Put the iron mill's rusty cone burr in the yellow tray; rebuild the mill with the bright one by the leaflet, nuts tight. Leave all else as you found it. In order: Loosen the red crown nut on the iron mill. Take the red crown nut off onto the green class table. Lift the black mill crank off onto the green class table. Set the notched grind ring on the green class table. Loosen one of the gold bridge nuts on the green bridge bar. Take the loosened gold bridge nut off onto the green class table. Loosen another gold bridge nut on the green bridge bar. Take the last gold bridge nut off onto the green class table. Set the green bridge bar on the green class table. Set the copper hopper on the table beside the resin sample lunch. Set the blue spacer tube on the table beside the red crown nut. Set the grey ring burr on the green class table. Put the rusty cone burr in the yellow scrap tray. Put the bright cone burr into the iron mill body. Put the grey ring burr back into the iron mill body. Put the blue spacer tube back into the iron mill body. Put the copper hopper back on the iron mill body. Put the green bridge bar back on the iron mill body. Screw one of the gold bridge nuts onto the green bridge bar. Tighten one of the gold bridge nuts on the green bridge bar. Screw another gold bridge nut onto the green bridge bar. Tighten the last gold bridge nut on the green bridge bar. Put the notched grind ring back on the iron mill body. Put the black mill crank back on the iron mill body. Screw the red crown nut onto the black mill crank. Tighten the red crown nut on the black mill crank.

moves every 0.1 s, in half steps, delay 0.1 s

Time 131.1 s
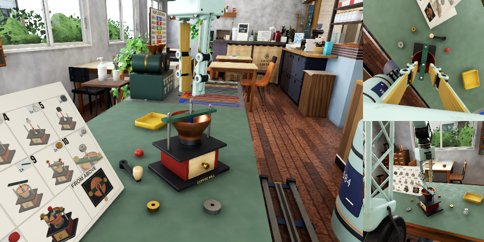C519 R509531409500600500439499580042e589360399

R501534499
R499556499
R500564500
R500556500
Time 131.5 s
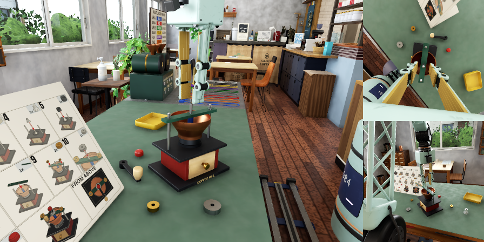C519 R509538409500600500439500580042e584363400

R500538500
R500516500
hold
hold
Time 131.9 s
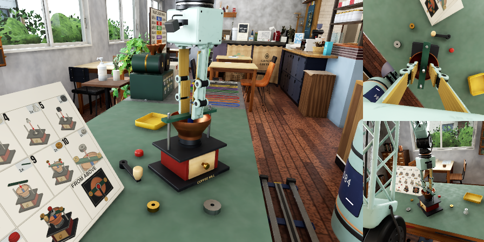C519 R509547409500600500439500580042e576366401

R500498500500500500460
R500500500500500500460
R500500500500500500460
R500500500500500500463
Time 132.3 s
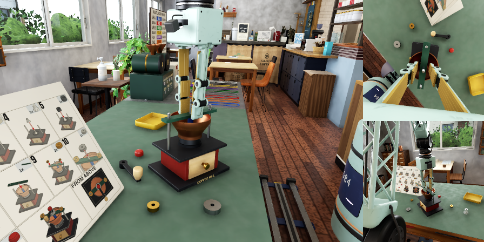C519 R509547409500600500439500580037e577366401

hold
hold
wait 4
R500486500
R500468500
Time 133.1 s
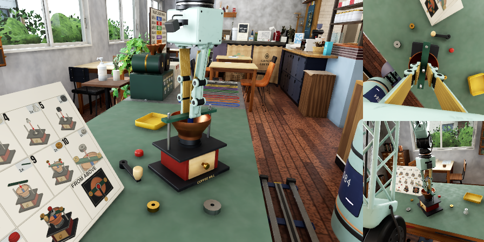C519 R509547409500600500439500580023e577366401

R501442499
R499424499
R500424494
R495440487
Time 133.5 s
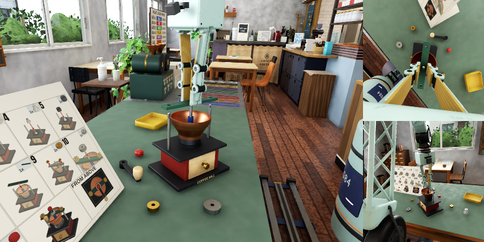C519 R509536409499600500439499580023e586362399

R489476471
R486508451
R480536431
R478548418
